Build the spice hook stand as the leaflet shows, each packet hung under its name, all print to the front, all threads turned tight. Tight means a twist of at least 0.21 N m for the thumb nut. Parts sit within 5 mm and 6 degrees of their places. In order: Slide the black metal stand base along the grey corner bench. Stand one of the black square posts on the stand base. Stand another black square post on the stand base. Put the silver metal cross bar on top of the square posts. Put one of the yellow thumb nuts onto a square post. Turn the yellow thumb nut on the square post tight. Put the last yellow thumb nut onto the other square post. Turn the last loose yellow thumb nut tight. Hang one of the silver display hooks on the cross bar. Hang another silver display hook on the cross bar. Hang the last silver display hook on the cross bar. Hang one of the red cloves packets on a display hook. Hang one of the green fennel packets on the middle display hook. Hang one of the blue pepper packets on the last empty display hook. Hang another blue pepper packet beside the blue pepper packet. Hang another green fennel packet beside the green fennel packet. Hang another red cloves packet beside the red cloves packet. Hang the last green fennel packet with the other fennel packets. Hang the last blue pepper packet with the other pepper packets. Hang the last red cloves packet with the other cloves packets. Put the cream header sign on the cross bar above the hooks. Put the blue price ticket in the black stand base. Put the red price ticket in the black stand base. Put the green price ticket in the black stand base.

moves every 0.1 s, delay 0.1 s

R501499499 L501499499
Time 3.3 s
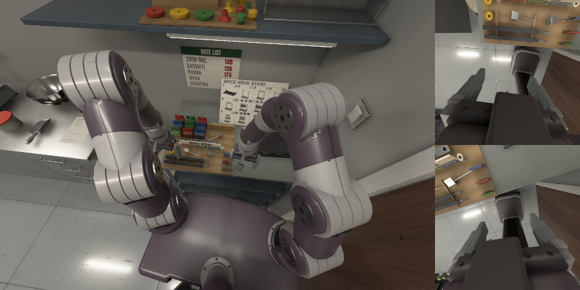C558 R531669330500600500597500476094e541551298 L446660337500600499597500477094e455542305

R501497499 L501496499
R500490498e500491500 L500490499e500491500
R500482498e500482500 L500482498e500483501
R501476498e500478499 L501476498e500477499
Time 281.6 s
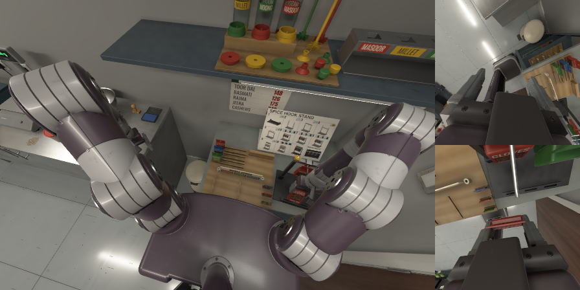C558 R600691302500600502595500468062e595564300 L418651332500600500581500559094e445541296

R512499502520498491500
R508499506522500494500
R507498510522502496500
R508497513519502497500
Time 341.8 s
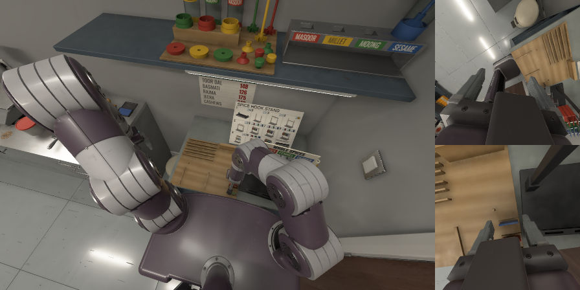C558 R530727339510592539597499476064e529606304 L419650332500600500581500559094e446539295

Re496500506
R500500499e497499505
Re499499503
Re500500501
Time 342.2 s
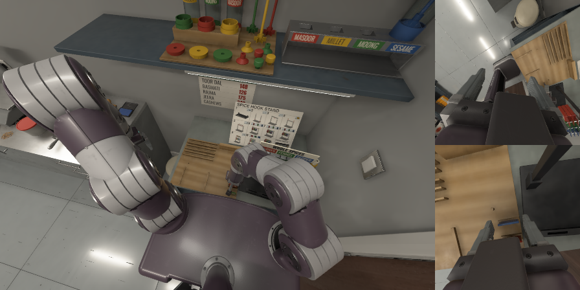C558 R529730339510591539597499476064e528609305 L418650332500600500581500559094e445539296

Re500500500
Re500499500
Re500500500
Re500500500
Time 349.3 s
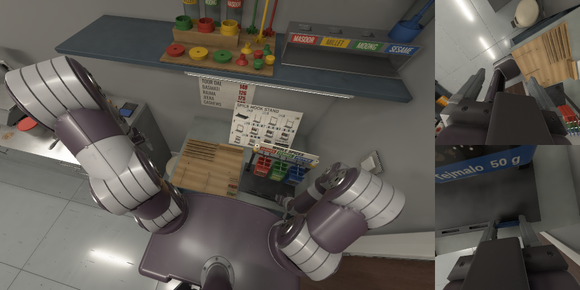C558 R595734306512591539595501469049e593612290 L418651332500600500581500559094e445540297

R500505499
R500505499
R500505499
R500505499500500500500
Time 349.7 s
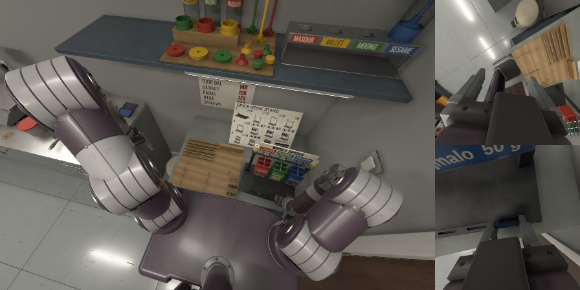C558 R595736306512591539595501469049e593615290 L418651332500600500581500559094e445540296

R499504499
hold
R500499499
hold
hold
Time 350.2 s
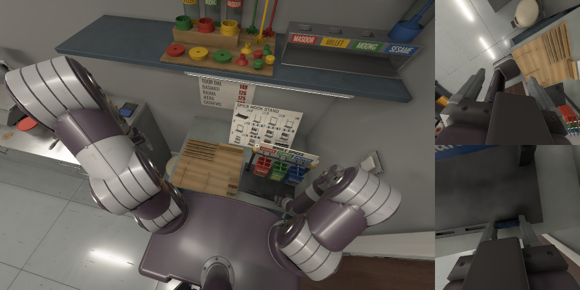C558 R595737307512591540595501469049e593616290 L418651332500600500581500559094e445540297

hold
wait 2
R500500499500500500515
hold
R500499499
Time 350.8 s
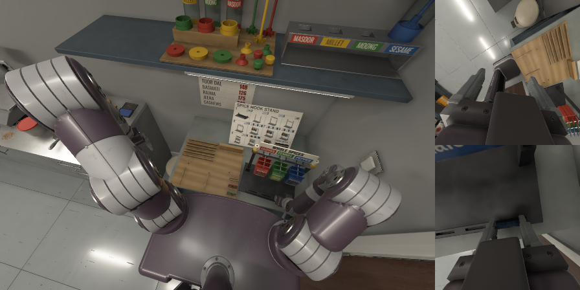C558 R595737306512591539595501469063e593616290 L418651332500600500581500559094e445540296

hold
hold
hold
hold
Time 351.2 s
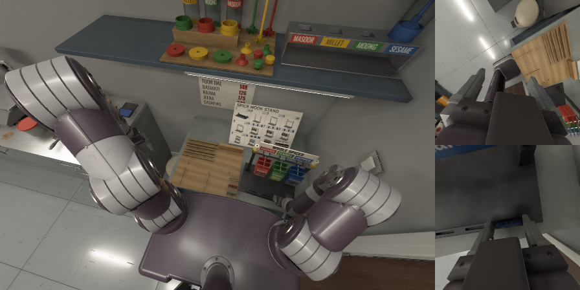C558 R595737306512591539595500469064e594616290 L418651332500600500581500559094e445540297

hold
hold
Re507502508
Re513504514
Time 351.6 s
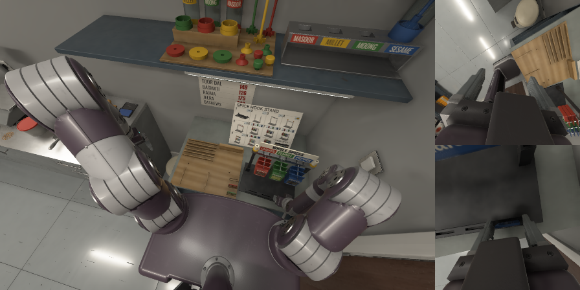C558 R595737306512591539595500469064e594616290 L418651332500600500581500559094e445540297

Re514505516
Re514505515 Le501500499
Re513506514 Le500499500
Re512506513 Le500498501
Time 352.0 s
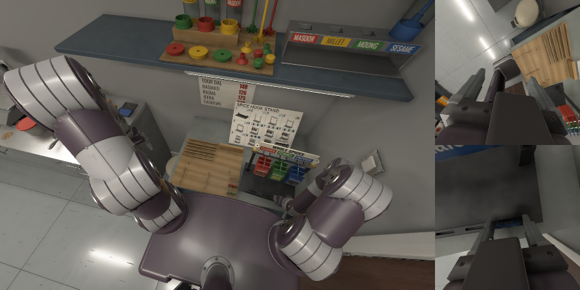C558 R595737306512591539595500469064e599617296 L418650332500600500581500559094e445540296

Re511506513
Re510506512
Re511507512 Le500499500
Re514508516
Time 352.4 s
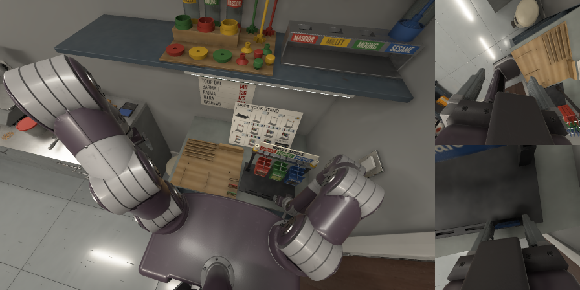C558 R595737307513591539595500469064e603619300 L418650332500600500581500559094e445540296

Re509507511
hold
Re507505509
R500494499
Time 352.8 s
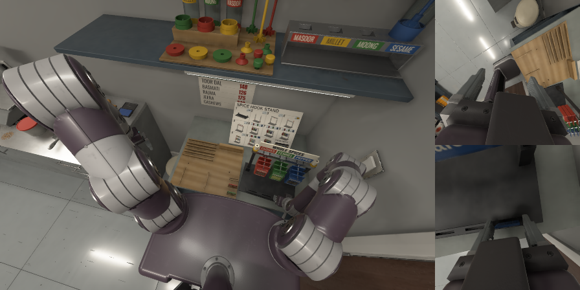C558 R595737306512591539595500469064e606621303 L418650332500600500581500559094e445539296

R500485499
R496476496500501500500
R490467489501503500500e512489516 Le500499500
R481470477502505499500
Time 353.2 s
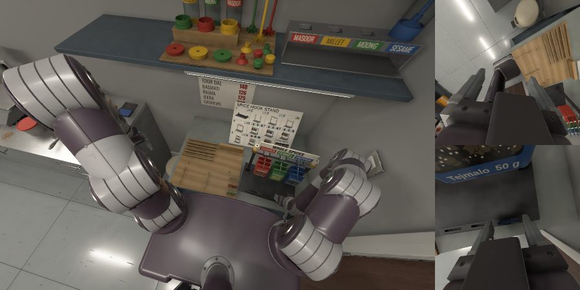C558 R594729306513591539595500468064e606616303 L418650332500600500581500559094e445539297

R468480462503508499500
R461493459504508499500
R455499462505504499500
R456499473504498500500
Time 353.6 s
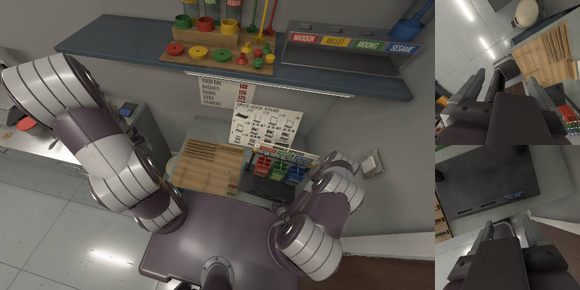C558 R579723291518589541591501459064e606625307 L418650332500600500581500559094e444539297

R463499491503491501500
R470500503502487502500
R473500508502485502500
R472500514501485502500
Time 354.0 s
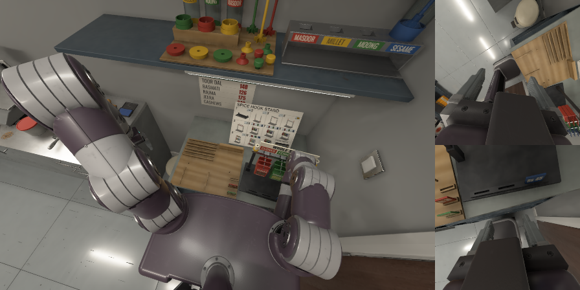C558 R565722288510588547596504472064e582638315 L418650332500600500581500559094e445539296

R467500526499486503500
R461500536497488504500
R460500540494493503500
R461500542492498502500
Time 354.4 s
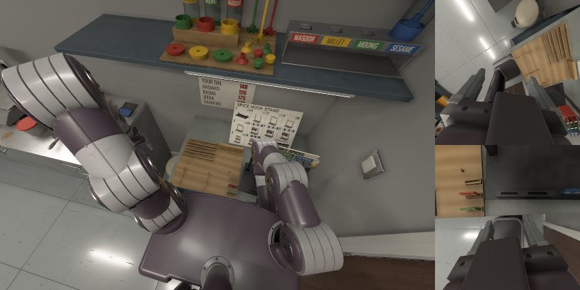C558 R549723301497589546599508491064e546629324 L418650332500600500581500559094e445539297

R463500542490502500500
R465501541489506497500
R467503539489509495500
R471506532491509496500
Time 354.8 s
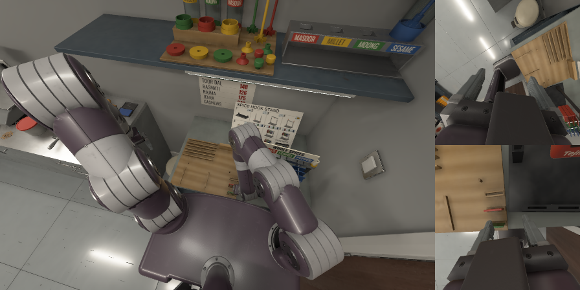C558 R533724320501594533599505484064e524606322 L418650332500600500581500559094e445539296

R482512518494506498500
R493516506497502499500
R500510500
R502503498
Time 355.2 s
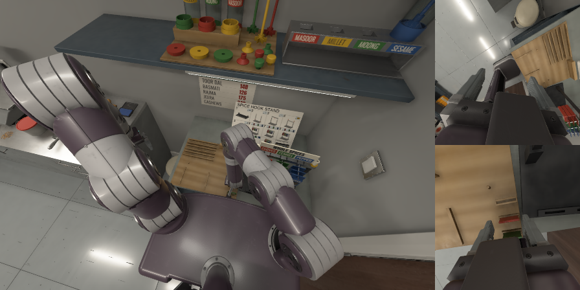C558 R526729327506597525597500476064e518604320 L419650332500600500581500559094e446539296

hold
hold
hold
R502501499501500500500
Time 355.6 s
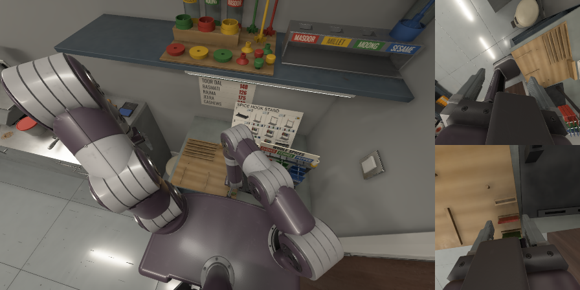C558 R526729327506597525597500477064e518605320 L418650332500600500581500559094e445539296

R503503499502500501500
R502506499
R502509499
R501511499
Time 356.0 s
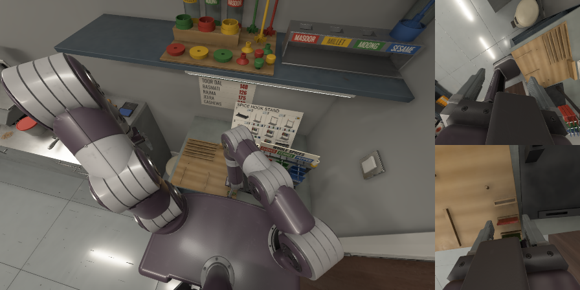C558 R527732327505596527597501477064e519607320 L418650332500600500581500559094e445539296

R500512499
R500510499
R500507499
hold
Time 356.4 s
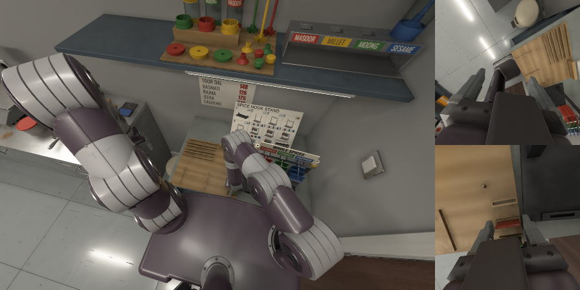C558 R527737327505596527597501477064e519612320 L418650332500600500581500559094e445539296

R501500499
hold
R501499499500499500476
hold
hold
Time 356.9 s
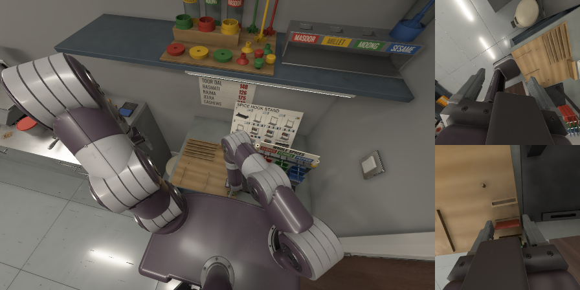C558 R527737327505596527597501477060e519613320 L418650332500600500581500559094e445539296

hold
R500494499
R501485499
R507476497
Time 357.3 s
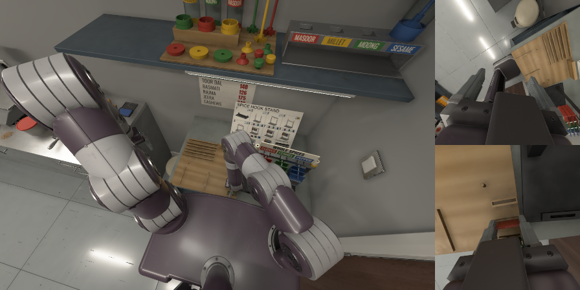C558 R527736327505596527597501478049e519612320 L418650332500600500581500559094e445539296

R518468494500501500500
R532474490499502500500
R545489486499503499500
R552502485499504499500
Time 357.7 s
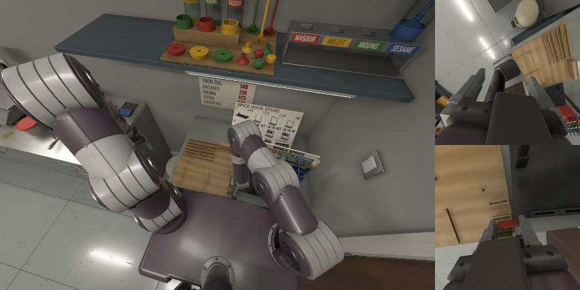C558 R534725325505596526597501476049e526602323 L419650332500600500581500559094e446539296

R551508485500505499500
R540512488500505499500
R522517493
R508515496500502499500
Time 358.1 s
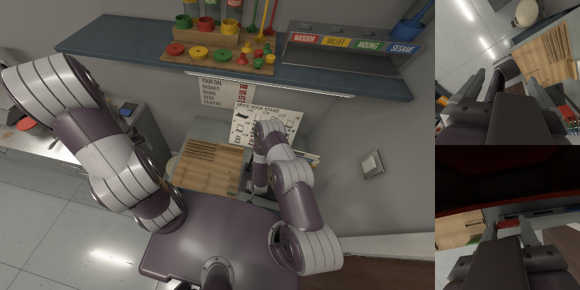C558 R554728320507597525595501470049e546607328 L418650332500600500581500559094e445539296

R502507498
R500501499500500500500
hold
hold
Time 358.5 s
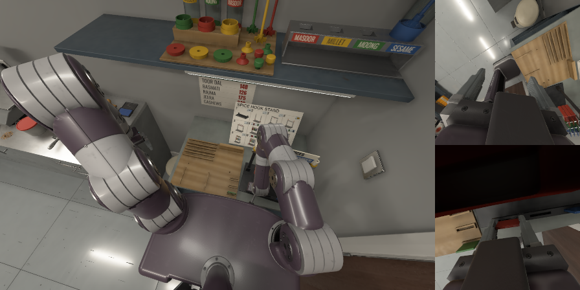C558 R556732319508597525595500469049e549612328 L418650332500600500581500559094e445539296

hold
R501500499
hold
hold
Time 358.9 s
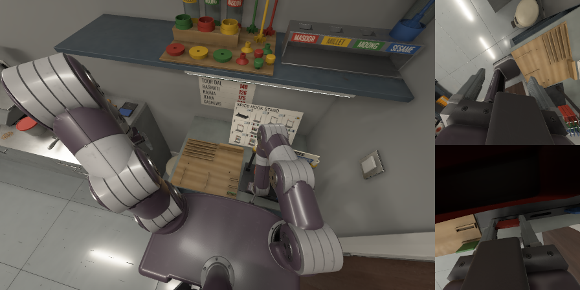C558 R556732319508597525595500469049e549612328 L418650332500600500581500559094e445539296

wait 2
R501501499501500500500
R501503499502500500500
R500504499
R500505498
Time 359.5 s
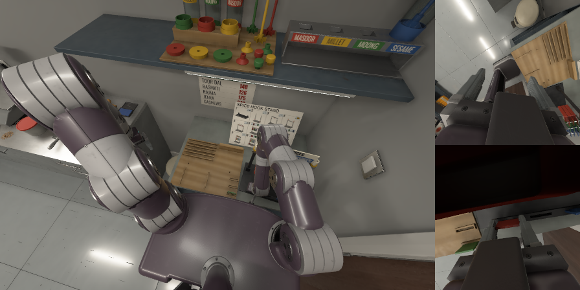C558 R556733319508596526595500469049e549613328 L418650332500600500581500559094e445539296

R501505498
R501505499
R501505499
R500505499
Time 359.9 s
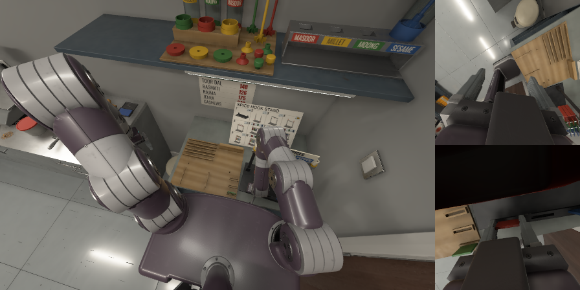C558 R556736319508596526595500469049e549616328 L418650332500600500581500559094e445539296

R500504499
R501499499
hold
hold
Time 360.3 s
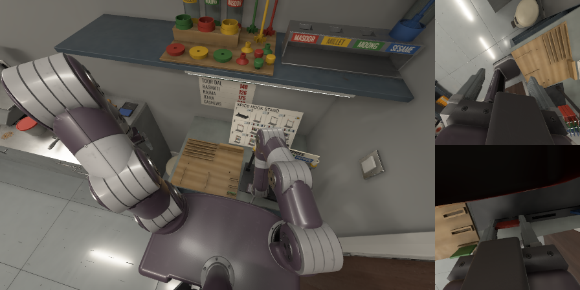C558 R556737319508596526595500469049e549617328 L418650332500600500581500559094e445539297

hold
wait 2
R500500499500500500515
hold
R501499499
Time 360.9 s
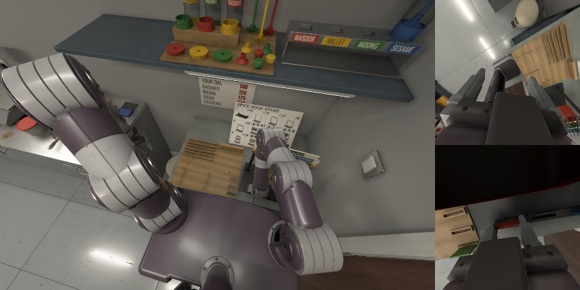C558 R556737319508596526595500469060e549617328 L418650332500600500581500559094e445539296

hold
hold
R500495499
R500487499
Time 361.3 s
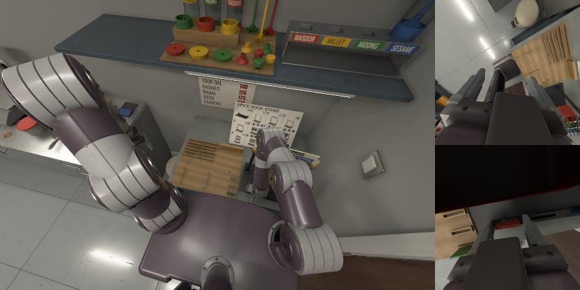C558 R556737319508596526595500469064e549617328 L418650332500600500581500559094e445539296

R498476498
R494468497
R481472497500499500500
R465484496499497500500
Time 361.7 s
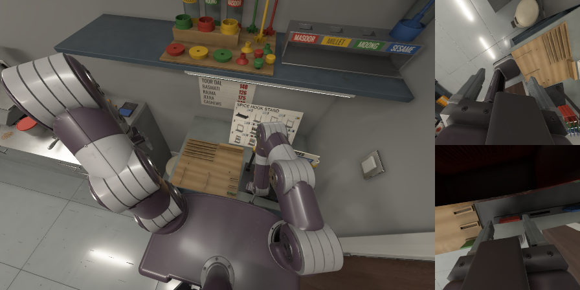C558 R554727319508596526595500469064e547607328 L418650332500600500581500559094e445539296

R455494494499496500500
R452499494499496500500
R455503495500496500500
R460507495
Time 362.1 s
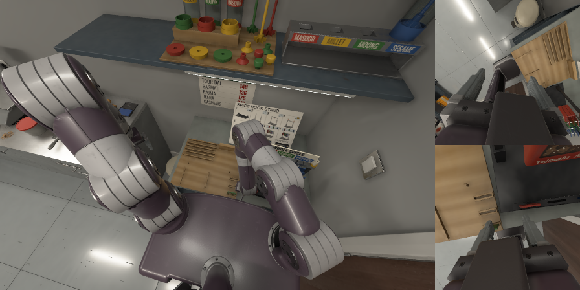C558 R537723317507597525596499474064e524602321 L418650332500600500581500559094e445539296

R472511496
R486515497500499501500
R496512499
R500505500
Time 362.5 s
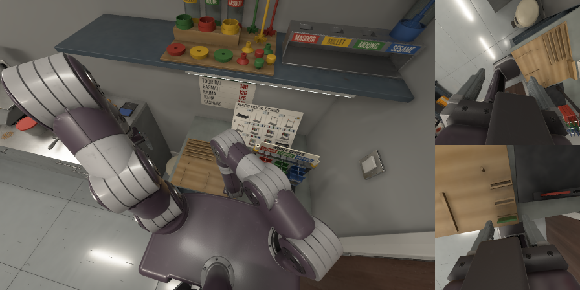C558 R524728316507596526597499476064e510606314 L419650332500600500581500559094e446539297

hold
hold
hold
R500506498499500500500
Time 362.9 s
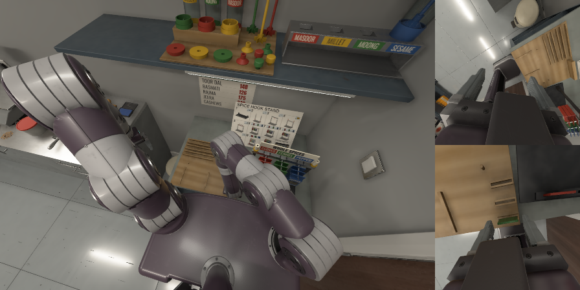C558 R524730316506596526597500476064e510607314 L418650332500600500581500559094e445539296

R500512498
R501513499
R501512499
R501509499
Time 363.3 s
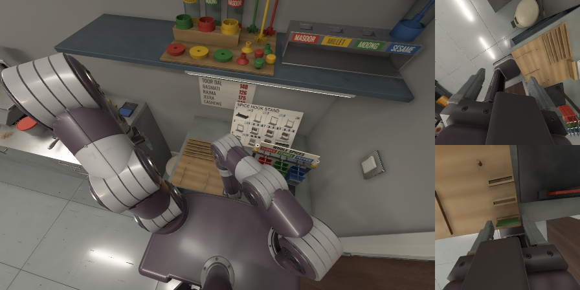C558 R524735316507597525597499476064e510611314 L418650332500600500581500559094e445539296

R501506499
R500503499
hold
hold
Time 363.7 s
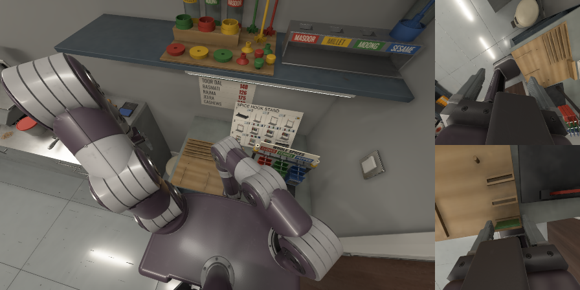C558 R524737316507597525597500476064e510614314 L418650332500600500581500559094e445539296

R501499499500500500476
hold
hold
hold
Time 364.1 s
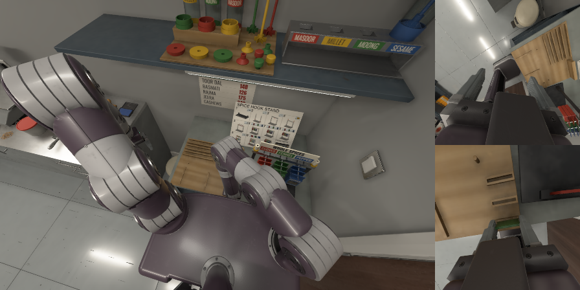C558 R524737316507597524597499476049e510614314 L418650332500600500581500559094e445539296

R501498499
R501490499
R502480499
R511471498499501500500
R524467496499502500500
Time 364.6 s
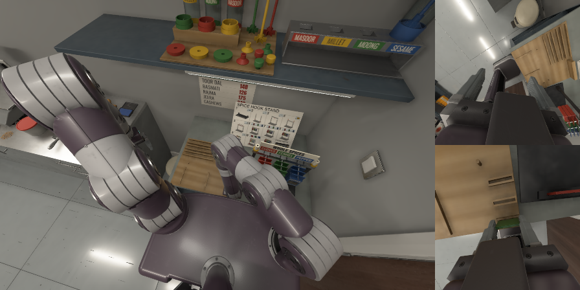C558 R524733316506597525597500476049e511610314 L418650332500600500581500559094e445539296

R539477494499504500500
R550491493499507500500
R556498492499509500500
R556500492500510500500
